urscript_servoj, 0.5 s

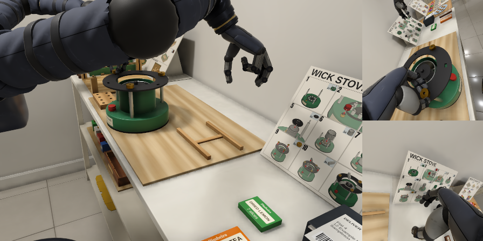R joints 117 50 -106 93 71 -87 80, 610 -330 261, 0 1 -100, 77 -64 0, 56, tips 15 11 124, 24 82 125, 6 82 126, -10 40 66, -21 39 60. L joints 116 63 -112 121 107 -49 -9, 452 168 185, 0 -1 -100, -47 88 -1, 18, tips 15 -30 124, 24 -64 125, 6 -63 125, -10 -42 56, -22 -42 51. Torso joints 631. Base. Camera 103 -832 479, 49 76 -43, 85 -53 2
servoj([2.0447, 0.8752, -1.8550, 1.6263, 1.2414, -1.5218, 1.4034]) # right
rq_move(107) # right
set_thumb([0.015, 0.011, 0.124]) # right
set_index([0.024, 0.082, 0.125]) # right
set_middle([0.006, 0.082, 0.126]) # right
set_ring([-0.010, 0.040, 0.066]) # right
set_little([-0.021, 0.039, 0.060]) # right
servoj([2.0328, 1.1039, -1.9527, 2.1074, 1.8696, -0.8502, -0.1637]) # left
rq_move(208) # left
set_thumb([0.015, -0.030, 0.124]) # left
set_index([0.024, -0.064, 0.125]) # left
set_middle([0.006, -0.063, 0.125]) # left
set_ring([-0.010, -0.042, 0.056]) # left
set_little([-0.022, -0.042, 0.051]) # left
set_torso([0.631])
set_base([0.000, 0.000, 0.0000])

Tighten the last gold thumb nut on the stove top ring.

servoj([2.0459, 0.8759, -1.8548, 1.6277, 1.2416, -1.5230, 1.4036]) # right
set_middle([0.006, 0.082, 0.125]) # right
servoj([1.7515, 0.8892, -1.6679, 1.7181, 2.3134, -1.3912, -1.2719]) # left
rq_move(248) # left
set_thumb([0.016, -0.041, 0.121]) # left
set_index([0.023, -0.056, 0.123]) # left
set_middle([0.006, -0.058, 0.123]) # left
set_ring([-0.010, -0.043, 0.055]) # left
set_little([-0.021, -0.041, 0.051]) # left
set_base([0.000, 0.000, -0.0002])
